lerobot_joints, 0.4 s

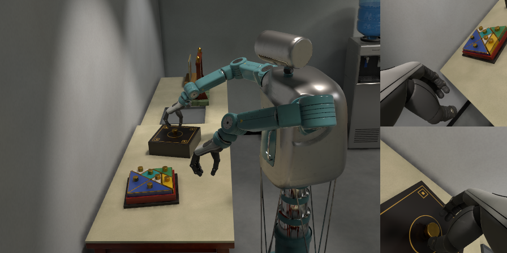R joints 73 79 -87 89 -119 40 -137, 500 -529 136, 0 0 -100, 95 -30 0, 45, tips 15 17 124, 21 77 125, 4 77 125. L joints -15 119 18 132 81 -38 45, 421 270 301, 0 0 -100, -94 35 0, 28, tips 15 -25 124, 21 -68 125, 4 -68 125. Torso joints 354. Base. Camera 552 1497 1032, -6 -91 -41, -99 9 -6
{"right_j1.pos": 73.3, "right_j2.pos": 79.2, "right_j3.pos": -87.2, "right_j4.pos": 88.8, "right_j5.pos": -119.2, "right_j6.pos": 40.3, "right_j7.pos": -137.5, "right_grip.pos": 47, "right_thumb_x.pos": 15.0, "right_thumb_y.pos": 16.6, "right_thumb_z.pos": 124.4, "right_index_x.pos": 21.2, "right_index_y.pos": 77.0, "right_index_z.pos": 125.1, "right_middle_x.pos": 3.7, "right_middle_y.pos": 77.2, "right_middle_z.pos": 125.1, "left_j1.pos": -15.3, "left_j2.pos": 119.4, "left_j3.pos": 18.1, "left_j4.pos": 131.9, "left_j5.pos": 80.6, "left_j6.pos": -38.0, "left_j7.pos": 45.3, "left_grip.pos": 29, "left_thumb_x.pos": 14.8, "left_thumb_y.pos": -25.4, "left_thumb_z.pos": 124.2, "left_index_x.pos": 21.1, "left_index_y.pos": -68.0, "left_index_z.pos": 125.4, "left_middle_x.pos": 3.9, "left_middle_y.pos": -68.0, "left_middle_z.pos": 125.2, "t1.pos": 353.7, "forward.pos": 0.0, "left.pos": 0.0, "turn_left.pos": 0.0}

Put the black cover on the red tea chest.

{"right_j1.pos": 73.4, "right_j2.pos": 78.9, "right_j3.pos": -87.1, "right_j4.pos": 88.6, "right_j5.pos": -119.2, "right_j6.pos": 40.4, "right_j7.pos": -137.4, "right_grip.pos": 47, "right_thumb_x.pos": 15.1, "right_thumb_y.pos": 16.4, "right_thumb_z.pos": 124.4, "right_index_x.pos": 21.2, "right_index_y.pos": 77.1, "right_index_z.pos": 125.1, "right_middle_x.pos": 3.7, "right_middle_y.pos": 77.2, "right_middle_z.pos": 124.7, "left_j1.pos": -15.3, "left_j2.pos": 119.4, "left_j3.pos": 18.1, "left_j4.pos": 131.9, "left_j5.pos": 80.6, "left_j6.pos": -37.9, "left_j7.pos": 45.3, "left_grip.pos": 29, "left_thumb_x.pos": 15.0, "left_thumb_y.pos": -24.7, "left_thumb_z.pos": 124.2, "left_index_x.pos": 21.5, "left_index_y.pos": -67.9, "left_index_z.pos": 125.4, "left_middle_x.pos": 3.9, "left_middle_y.pos": -67.6, "left_middle_z.pos": 125.2, "t1.pos": 353.7, "forward.pos": 0.0, "left.pos": 0.0, "turn_left.pos": 0.0}
